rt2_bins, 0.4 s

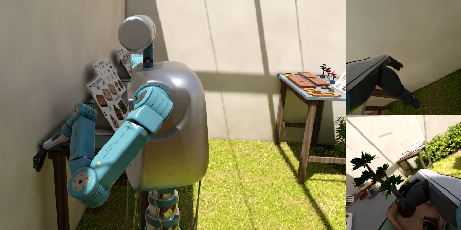R 23 -920 122, 15 -95 -28, -99 -16 0, 12, tips 15 29 124, 21 55 125, 4 57 125. L 395 109 120, 0 0 -100, -100 0 0, 96, tips 15 12 123, 21 -106 124, 4 -106 125. Base. Camera 151 1268 678, -13 -94 -30, -99 13 4

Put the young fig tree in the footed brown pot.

0 128 129 100 128 128 128 255 128 128 128 128 128 128 128 128 128 128 128 128 128 128 128 0 128 128 128 128 128 128 128 128 128 128 128 128
